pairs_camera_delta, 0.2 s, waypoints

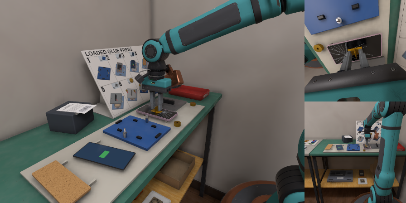R 18 23 713, 1 93 36, -82 -19 53, 22. Camera 321, -1 -93 -36

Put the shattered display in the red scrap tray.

position x=+0 y=+0 z=+0 grip=-19
